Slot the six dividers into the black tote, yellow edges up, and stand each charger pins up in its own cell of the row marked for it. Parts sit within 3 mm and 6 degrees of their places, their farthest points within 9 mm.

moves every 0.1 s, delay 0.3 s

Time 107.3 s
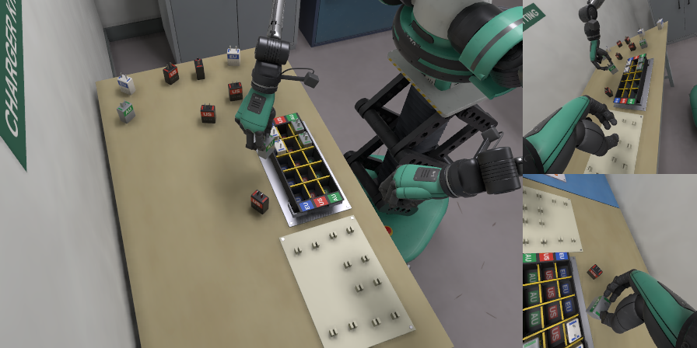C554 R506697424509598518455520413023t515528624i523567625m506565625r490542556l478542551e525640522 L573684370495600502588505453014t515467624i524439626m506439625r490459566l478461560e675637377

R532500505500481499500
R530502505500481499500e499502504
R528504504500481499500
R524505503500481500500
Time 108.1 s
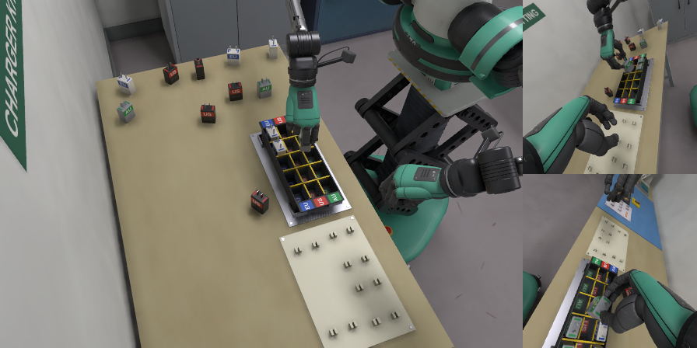C554 R530697428499598520506520402023t515528624i523567625m506565625r489543555l478542551e523642527 L573684370495600502588505453014t515467624i524439626m506439625r490459566l478461560e675637377

R503508501500491500500
R502505500500496499500
R501501500
R500499500500500500500
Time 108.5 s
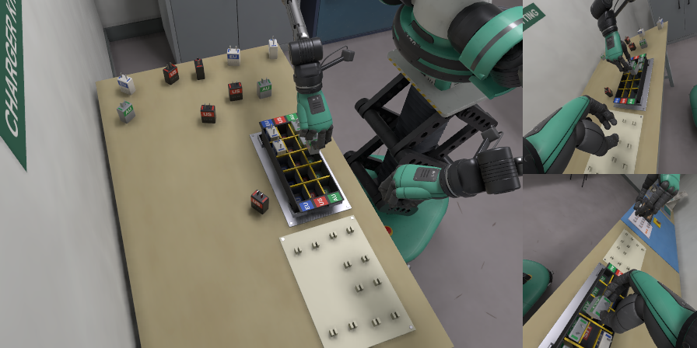C554 R536701429494598518534520408023t515528624i523567625m506565625r489543555l478542551e523647526 L573684370495600502588505453014t515467624i524439626m506439625r490459566l478461560e675637377

Rt499511498
R500501500
R499506501499498501500
R499512501499496501500
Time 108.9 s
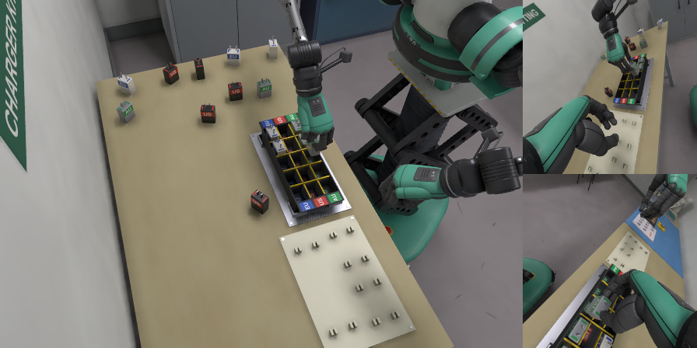C554 R537702429494598518538519410023t515528624i523567625m506565625r489543555l478542551e523648525 L573684370495600502588505453014t515467624i524439626m506439625r490459566l478461560e675637377

R499518501t502511497i500494499m500494498e500505500
R500521500t502505498m500497499
R501521500t501495502i501503502m501502502r501497511l501497509
R501519501t500496503i500500502m501499502
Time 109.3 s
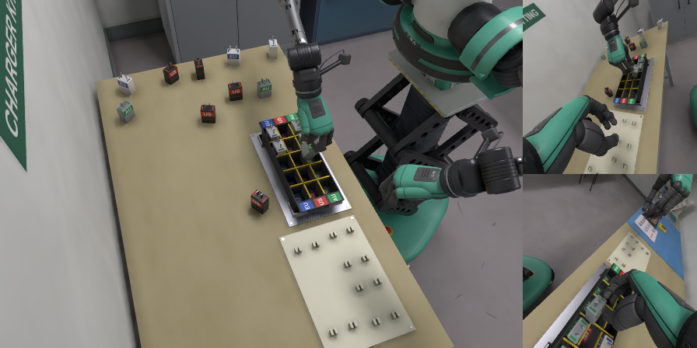C554 R536705429492598517541519411010t514536623i523562624m506561624r489543555l478542551e523649525 L573684370495600502588505453014t515467624i524439626m506439625r490459566l478461560e675637377

R501514501i500498501
R500510501t500501501i500495500m500496500
R499500500t500503501i500494500m500495500
Rt500504500i500498500m500495500
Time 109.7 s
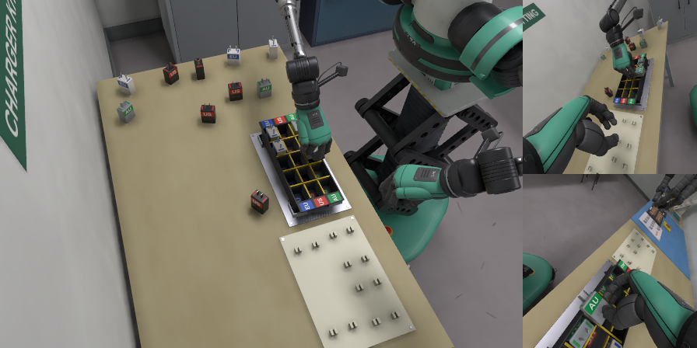C554 R536713429492598517541519411009t515537623i524562625m506560624r490541561l479539556e523652525 L573684370495600502588505453014t515467624i524439626m506439625r490459566l478461560e675637377

Rt500505500i500500499m500495500
Rt500506500m500496500
Rt500505498i500496499m499499499r500500499l500500499
R500498501t500503498
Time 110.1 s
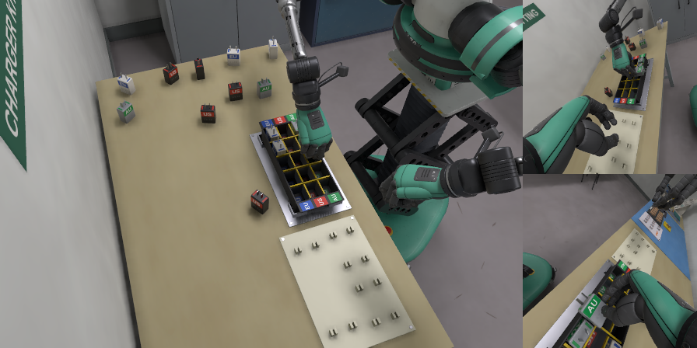C554 R536713429492598517541519411004t515537625i524557626m507554625r491540566l479539560e523652524 L573684370495600502588505453014t515467624i524439626m506439625r490459566l478461560e675637377

R500493500t500500499i500497500m500501499
R502488501498500502500t500494500i500504500m500506500l500500501
R505488503496500506500t500488501i500511501m500512501r500500501
R506491506494500510500t500483501i500515501m500516501
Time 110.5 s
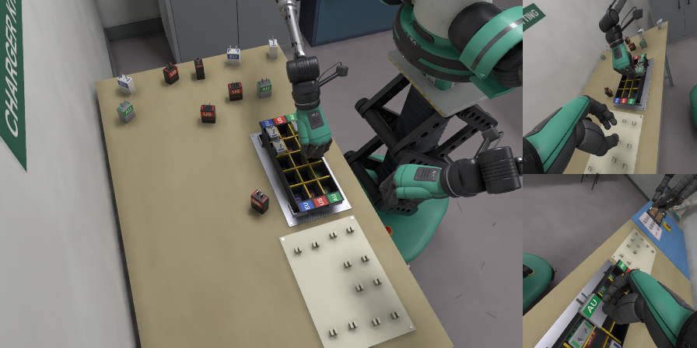C554 R536712429492598517541519411000t515541624i524555625m506553625r491540566l479539559e523652525 L573684370495600502588505453014t515467624i524439626m506439625r490459566l478461560e675637377

R508495509493501514500t500482500i500517500m500518500e498483515
R510497510492501516500t500483500i500516500m500517500e499482514
R511498510492500516500i500511500m500511500e500485511
R511500510492500516500m500505500
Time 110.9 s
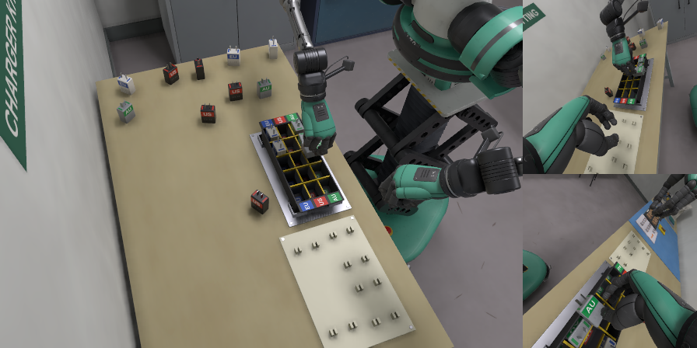C554 R537708430484598512539518410019t515530624i524564626m506564626r491540566l478539560e523649528 L573684370495600502588505453014t515467624i524439626m506439625r490459566l478461560e675637377

R512501510492500516500
R512501509492500516500
R511501507491500516500
R511502505491500516500
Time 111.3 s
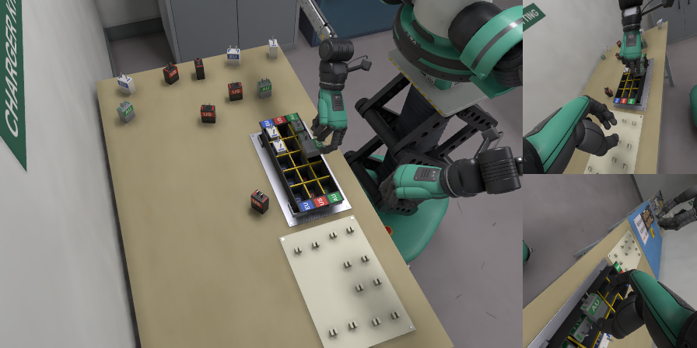C554 R540707433463593502535516408050t515515624i524579626m506580626r491540566l478539560e522643533 L573684370495600502588505453014t515467624i524439626m506439625r490459566l478461560e675636377

R511504505492500516500e500506491
R510506504492500516500e501509487
R509507503491500517500e501512485
R508509503491500517500e503514481
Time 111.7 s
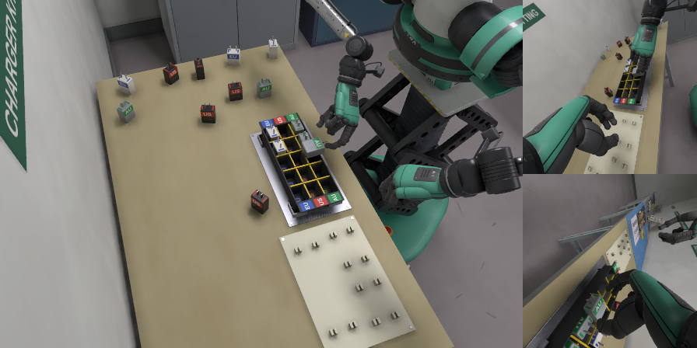C554 R545708436439579490531511405052t515513624i524580626m506581625r491540566l478539560e522644534 L573684370495600502588505453014t515467624i524439626m506439625r490459566l478461560e675636377

R507510502492501516500
R505510502492501516500
R504510501491500517500
R503511501491500517500e506527486
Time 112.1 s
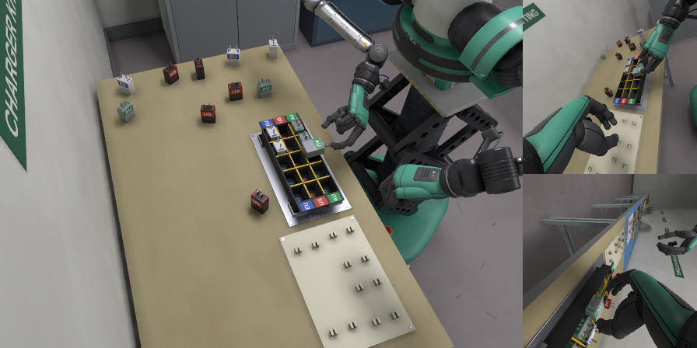C554 R548710438422560481528506404052t515513624i524580626m506581625r491540566l478539560e523649527 L573684370495600502588505453014t515467624i524439626m506439625r490459566l478461560e675637377

R502511501492500517500e507534491
R501511501492500517500e507533494
R500510500491500516500e508531495
R498508499492500515500e508528499
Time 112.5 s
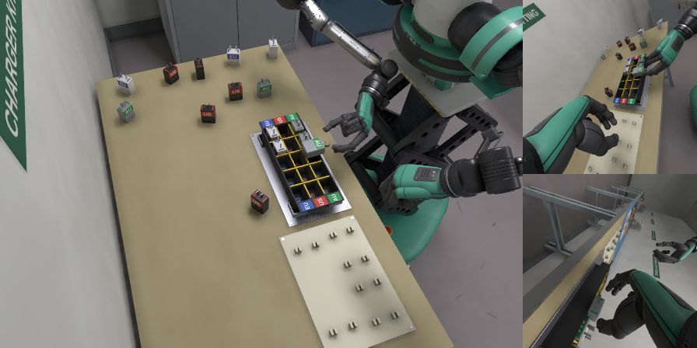C554 R549714438410536476526501404052t515513624i524580626m506581625r491540566l478539560e525658520 L573684370495600502588505453014t515467624i524439626m506439625r490459566l478461560e675637377

R498506499493500514500e507525502
R498504499495500510500e505517503
hold
hold
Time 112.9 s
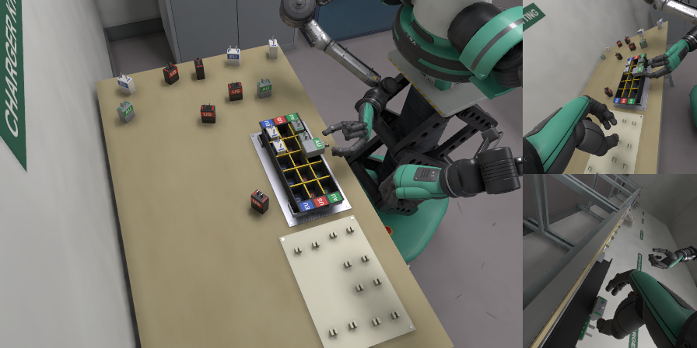C554 R549717438405514473526496404052t515513624i524580626m506581625r491540566l478539560e528671518 L573684370495600502588505453014t515467624i524439626m506439625r490459566l478461560e675637377

hold
R496500499499500499500e499502506
R491501498498499498500e498503511
R490501498498499498500e497503512
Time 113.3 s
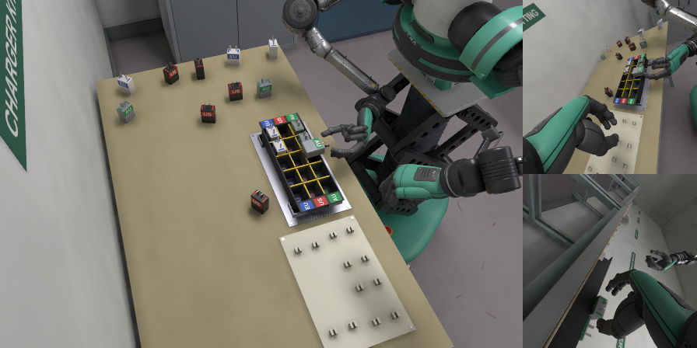C554 R549718438404501473527493404052t515513624i524580626m506581625r491540566l478539560e530676519 L573684370495600502588505453014t515467624i524439626m506439625r490459566l478461560e675637377

R491501499499499498500e498503511
R493500499499500498500e498502508
R496500499499500499500
hold
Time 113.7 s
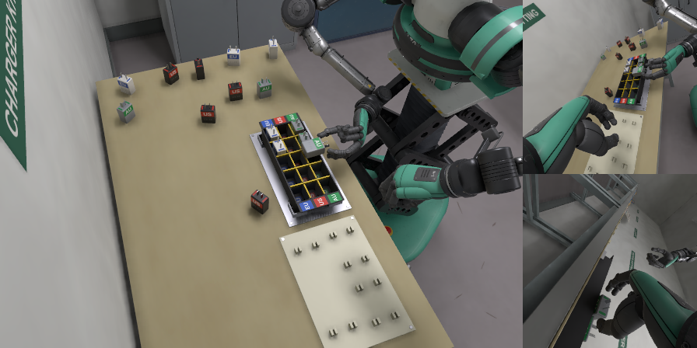C554 R546718437404503472527491404052t515513624i524580626m506581625r491540566l478539560e529677522 L573684370495600502588505453014t515467624i524439626m506439625r490459566l478461560e675637377

R499500500
Rt500505500i500497500m500497500
R500500500t500507500i500495500m500495500
Ri500495500m500495500
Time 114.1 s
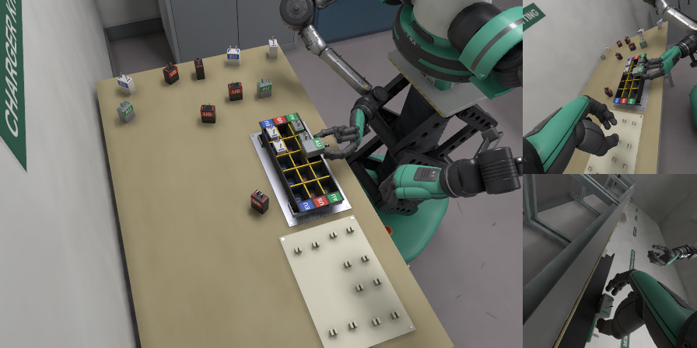C554 R544718436404504472527489404052t515513624i524580626m506581625r491540566l478539560e528677524 L573684370495600502588505453014t515467624i524439626m506439625r490459566l478461560e675637377

Rt500505500i500494500m500495500
Rt500504500i500494500m500495500
Rt500501500i500494500m500498500
Ri500499500
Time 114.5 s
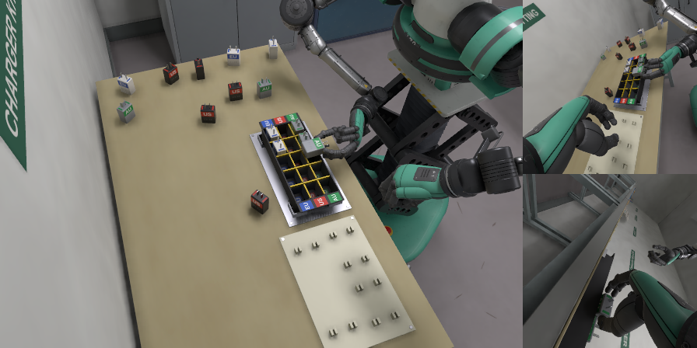C554 R543719436404504472527489404043t515518625i524577626m506577625r491540566l478539560e528677524 L573684370495600502588505453014t515467624i524439626m506439625r490459566l478461560e675637377

Rt501507499i499497499m500497499r500500499l500501499
Rt501514497i499495498m500494498r500500497l501500497
Rt501516497i499493499m500493498l501500497
Rr500500497l501501497
